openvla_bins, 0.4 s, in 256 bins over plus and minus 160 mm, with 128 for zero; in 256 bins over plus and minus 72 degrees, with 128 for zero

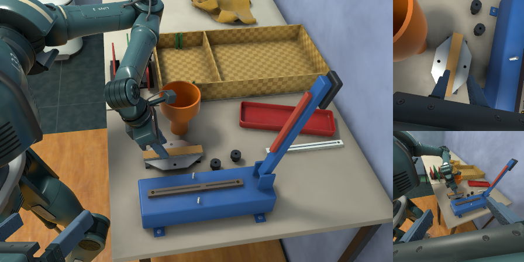R -201 123 538, 30 -37 88, 93 -10 -36, 110. L -86 41 1013, 36 58 73, 16 73 -66, 36. Base. Camera 847, 4 -68 -74

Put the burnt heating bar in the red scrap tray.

128 128 128 128 128 128 255 146 162 66 128 129 126 83 128 128 128
